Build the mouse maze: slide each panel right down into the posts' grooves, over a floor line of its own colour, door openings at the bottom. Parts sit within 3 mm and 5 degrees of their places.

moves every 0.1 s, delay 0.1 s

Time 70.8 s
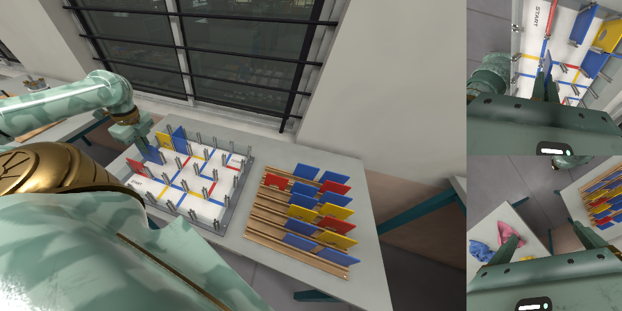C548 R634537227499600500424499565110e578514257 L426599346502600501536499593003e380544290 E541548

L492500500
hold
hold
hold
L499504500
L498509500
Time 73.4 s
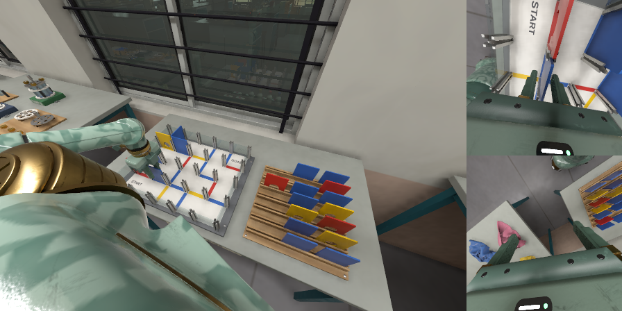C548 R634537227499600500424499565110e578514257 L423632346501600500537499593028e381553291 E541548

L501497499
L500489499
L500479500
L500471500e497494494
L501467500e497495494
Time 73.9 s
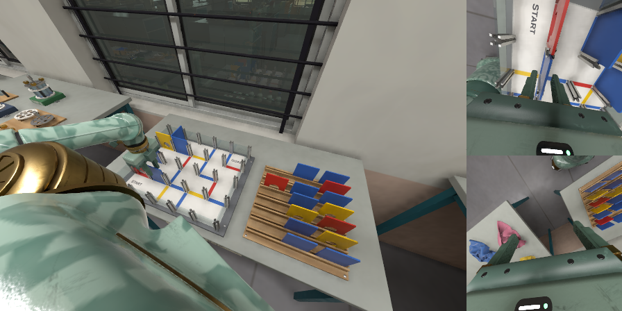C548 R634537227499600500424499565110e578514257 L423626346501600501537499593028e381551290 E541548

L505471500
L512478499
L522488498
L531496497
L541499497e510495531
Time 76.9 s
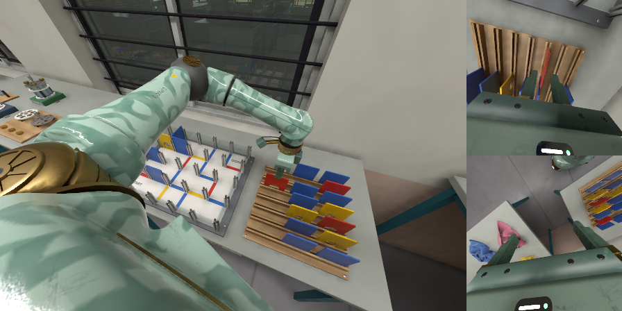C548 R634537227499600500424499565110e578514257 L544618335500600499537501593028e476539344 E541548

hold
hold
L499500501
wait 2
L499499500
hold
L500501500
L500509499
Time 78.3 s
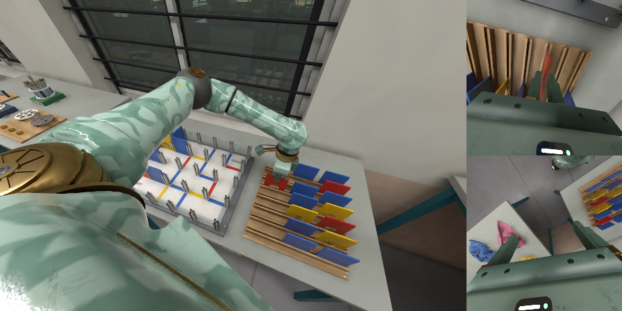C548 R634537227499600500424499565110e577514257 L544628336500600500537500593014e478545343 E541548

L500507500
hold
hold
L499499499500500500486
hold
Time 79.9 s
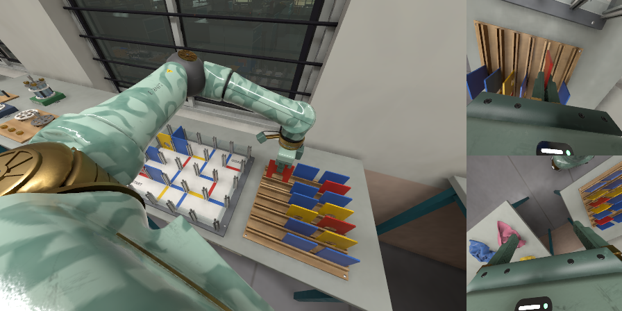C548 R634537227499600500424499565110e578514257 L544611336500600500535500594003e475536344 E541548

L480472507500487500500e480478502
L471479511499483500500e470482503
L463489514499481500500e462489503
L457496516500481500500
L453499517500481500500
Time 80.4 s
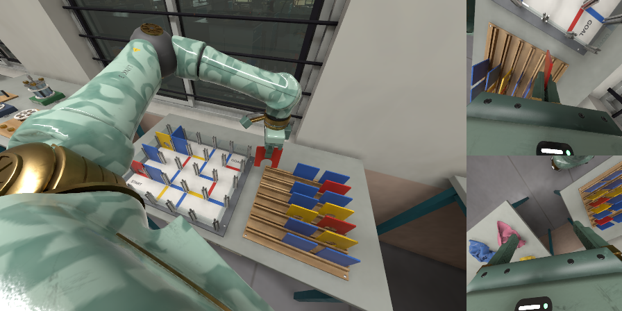C548 R634537226499600500424499565110e577514257 L529599341501600500509500600003e461526345 E541548

L453500517500481501500
L453500518500480501500
L454500518500481501500
L454500517499481500500
L454500517500481500500
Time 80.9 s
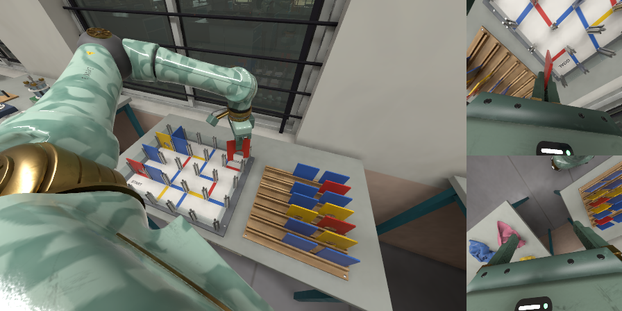C548 R634537227499600500424499565110e578514257 L504599351501600500473501596003e436527344 E541548

L453500517500481500500
L454499517500481501500
L454500518500481501500
L455500518500481501500
L454500517500481500500
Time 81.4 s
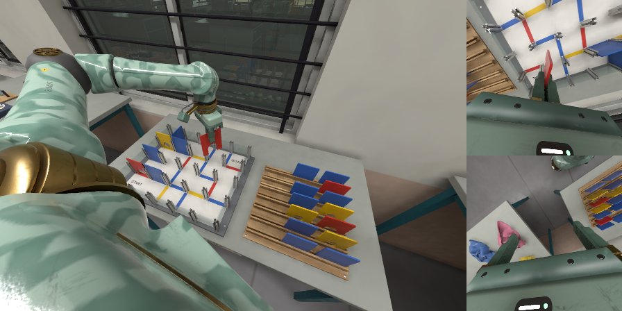C548 R634537227499600500424499565110e578514257 L479599361502600500441501580003e414533335 E541548

L454499518500481500500
L454499518500481501500
L455499517500481501500
L460499515501481501500
L467499513501481501500
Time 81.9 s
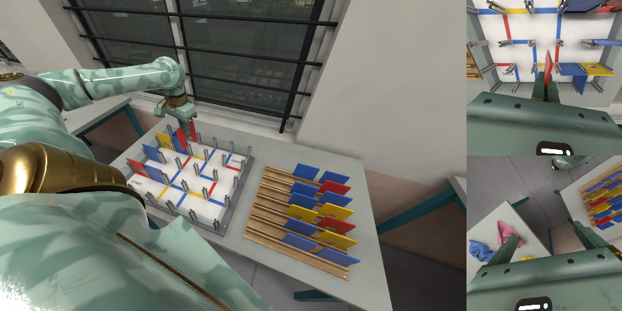C548 R634537227499600500424499565110e578514257 L455599370502600500416502554003e400540324 E541548

L477499509500485501500
L486499506500490500500
L494499503500495500500
hold
hold
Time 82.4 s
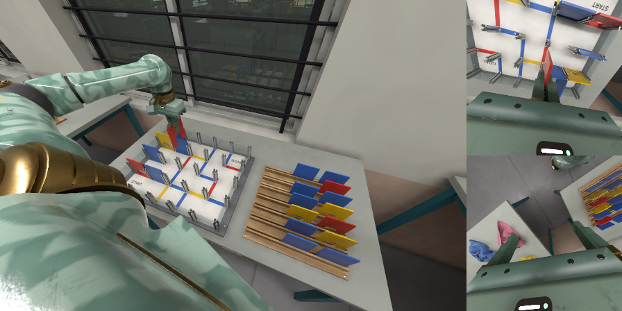C548 R634537227499600500424499565110e578514257 L446599374502600500407502536003e396542320 E541548

hold
hold
hold
L500499499
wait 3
L499504498
L498510498e500505497
L499517498
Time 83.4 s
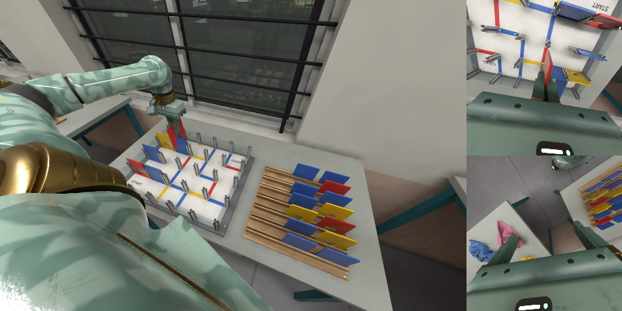C548 R634537227499600500424499565110e578514257 L446600373502600500407501537003e396542320 E541548

L500521499
L499523499
L499521500
L499521500
L500522499
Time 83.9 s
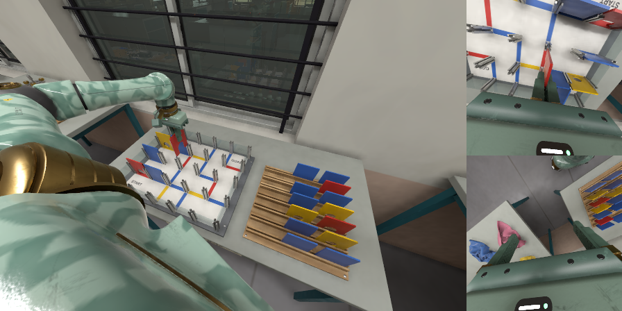C548 R634537227499600500424499565110e578514257 L446612373502600500407501537003e397543321 E541548

L500525499
L499529499
L499529499
L500527499
L499520499
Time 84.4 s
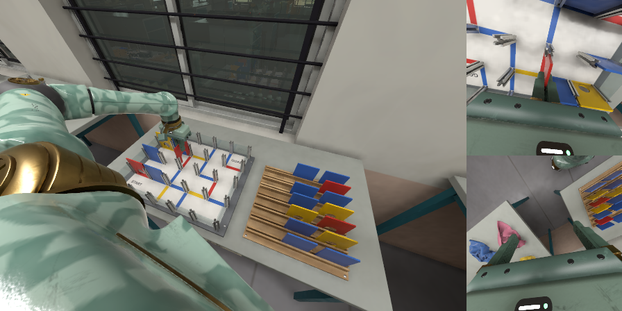C548 R634537226499600500424499565110e578514257 L446626374502600500407501536003e399542324 E541548

L500513498
L500506498
hold
hold
L499501498500500500525
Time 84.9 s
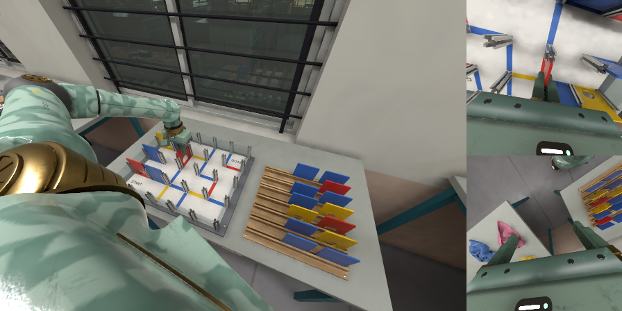C548 R634537227499600500424499565110e578514257 L446631374501600500407501536003e402542326 E541548

hold
hold
hold
L500493500
L500484500
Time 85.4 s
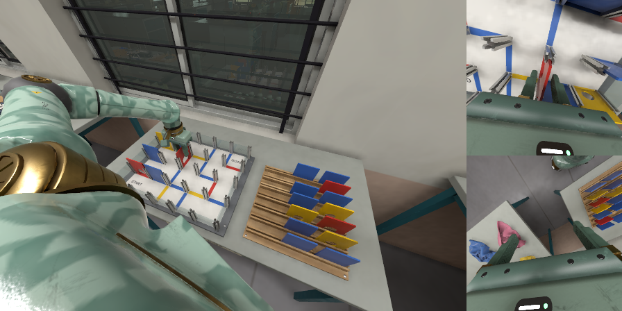C548 R634537227499600500424499565110e578514257 L446631373501600500407501536028e402542326 E541548

L500475500
L500469500
L503469498500502500500
L507474495500505501500
L513483489500508501500
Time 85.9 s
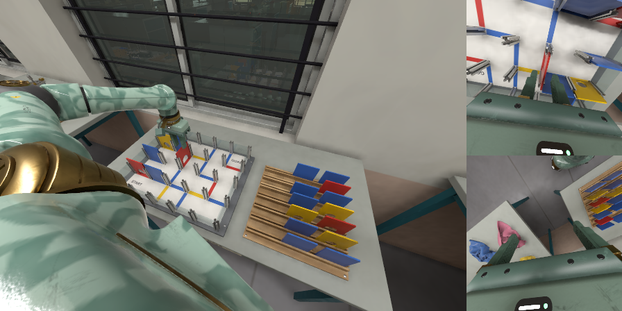C548 R634537227499600500424499565110e578514257 L446617373502600501408501538028e398542322 E541548

L521492482500513500500
L530498474499515500500
L537500468499516500500
L540500465500516500500
L542499464500516499500
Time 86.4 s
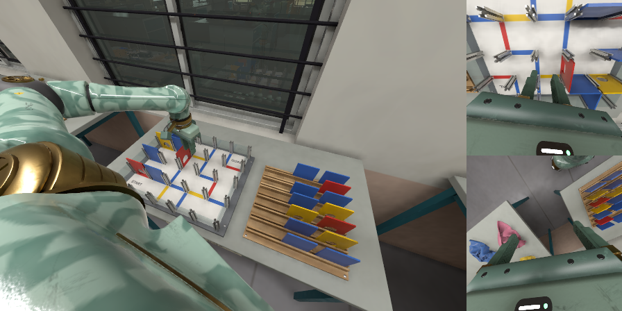C548 R634537227499600500424499565110e578514257 L461614360500600500420500560028e400541324 E541548

L542499464499516499500
L541500464499517500500
L541500464500517500500
L542499464500516499500
L541499464499516499500
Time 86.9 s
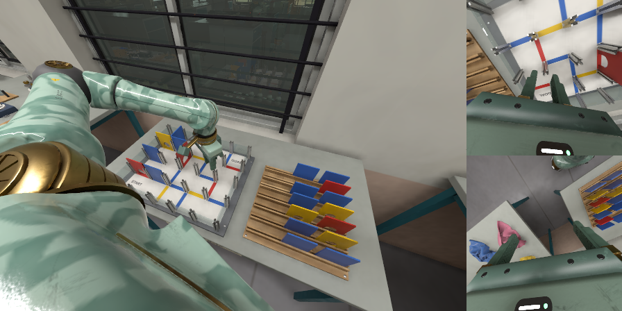C548 R634537227499600500424499565110e577514257 L483614341500600500442500582028e412538334 E541548

L541500464499516499500
L542500464500516500500
L542499464500516500500
L541499465500516499500
L541499465500516499500
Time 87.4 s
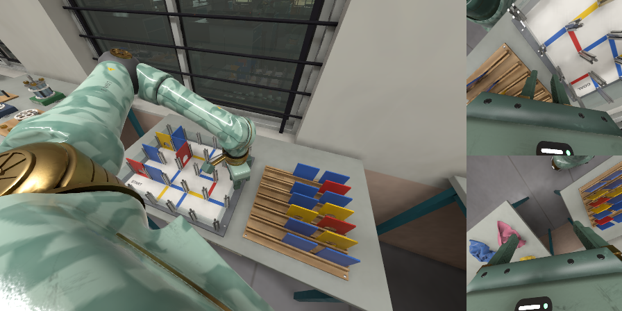C548 R634537227499600500424499565110e577514257 L506614321500600500469500595028e439536345 E541548

L541500465499516500500
L542500465499516500500
L542500465500516499500
L542499465500516499500
L541500465500516499500
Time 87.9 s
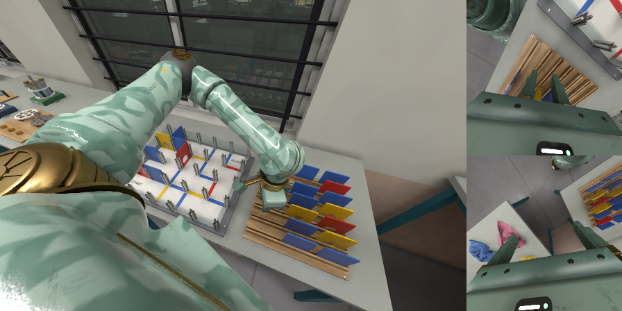C548 R634537227499600500424499565110e577514257 L528615302500600500499500600028e471536345 E541548

L542501465500516499500
L539503468500516499500
L534506472500516500500
L526506479500514500500
L517504487500511499500
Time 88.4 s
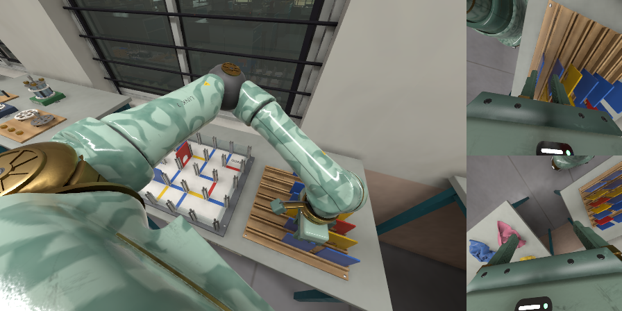C548 R634537227499600500424499565110e577514257 L548617285499600500529500596028e497539334 E541548

L509502493500507499500
hold
L501500500
hold
hold
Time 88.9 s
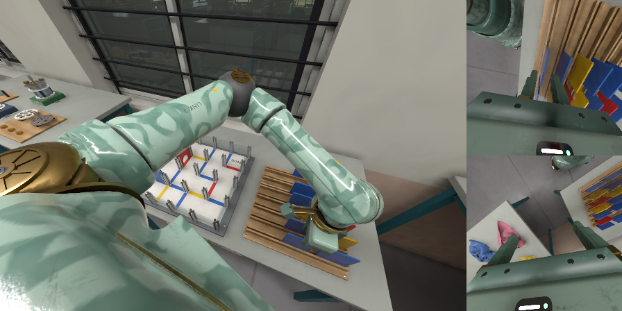C548 R634537227499600500424499565110e577514257 L551617282500600500537500593028e502541331 E541548

hold
hold
L499500501
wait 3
L499509499
L498519499499500500492
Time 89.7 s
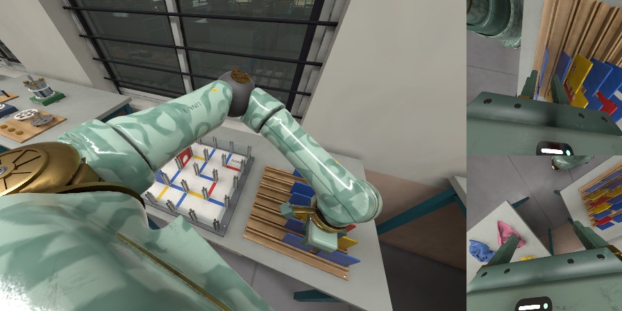C548 R634537227499600500424499565110e577514257 L551618282500600500536500593028e502541331 E541548

L498526499
L499527500500500500494
L499523500
L499516500
L499507500
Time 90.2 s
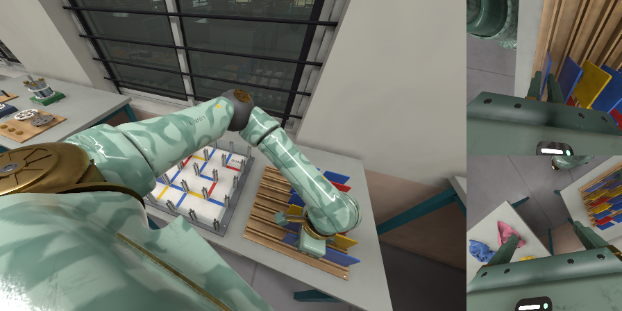C548 R634537227499600500424499565110e577514257 L551631282500600499536501593014e502550330 E541548

hold
hold
L500500499500500500486
hold
hold
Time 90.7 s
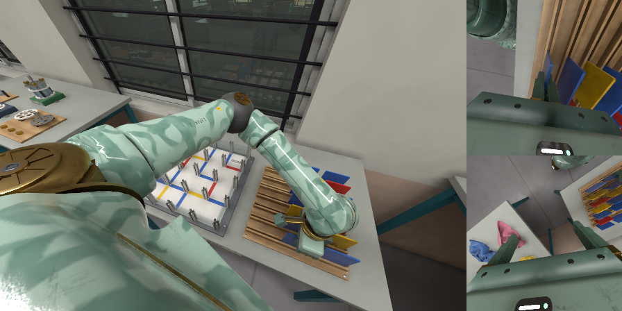C548 R634537227499600500424499565110e577514257 L551632282500600499536501593003e502552330 E541548

hold
L500499500
L500493500
L500485500
L500475500
L500466500
L500459500
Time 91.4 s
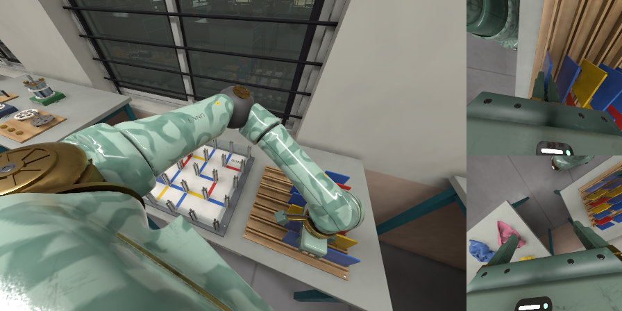C548 R634537227499600500424499565110e577514257 L551626282500600499537501593003e502547330 E541548

L499456501
L495458503500497500500
L491463507500493500500
L483472514500489500500
L475480520500486500500
